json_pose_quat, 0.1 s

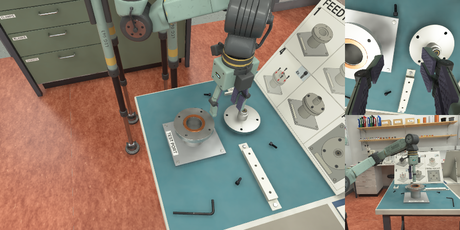R 653 179 103, 0 0 -100, -24 97 0, 60. Base. Camera 1042 -27 591, -62 11 -78, 19 98 -2
{"arm": {"position": [0.653, 0.179, 0.103], "rotation": [0.001, 0.123, -0.992, 0.002], "gripper": 0.060}, "base": [0.000, 0.000, 0.000]}

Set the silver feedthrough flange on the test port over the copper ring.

{"arm": {"position": [0.642, 0.228, 0.093], "rotation": [-0.002, 0.166, -0.986, -0.001]}}
